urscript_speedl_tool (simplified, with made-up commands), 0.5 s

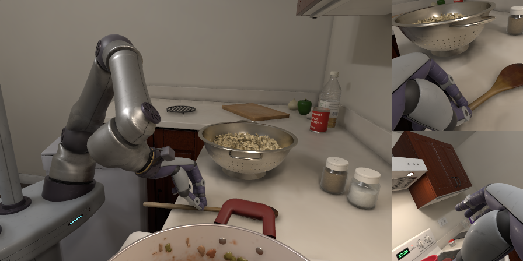R -349 29 330, 92 21 -34, -21 -46 -86, 106, tips 16 -12 136, 28 115 137, 6 116 138, -18 116 134. L 14 336 526, 47 88 -11, -41 10 -91, 0, tips 22 -42 136, 23 -57 137, 6 -54 133, -11 -29 75. Camera 342, 1 29 96, 100 -2 0

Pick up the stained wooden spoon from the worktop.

right: speedl(in_tool([0.000, 0.000, 0.000, 0.00, 0.00, 0.00]), a=5)
right: rq_move(0)
right: set_thumb([0.000, 0.000, 0.000])
right: set_index([0.000, 0.000, 0.000])
right: set_middle([0.000, 0.000, 0.000])
right: set_ring([0.000, 0.000, 0.000])
left: speedl(in_tool([-0.045, 0.006, -0.029, 0.00, 0.00, 0.00]), a=5)
left: rq_move(255)
left: set_thumb([0.000, 0.000, 0.000])
left: set_index([0.000, 0.000, 0.000])
left: set_middle([0.000, 0.000, 0.000])
left: set_ring([0.000, 0.000, 0.000])
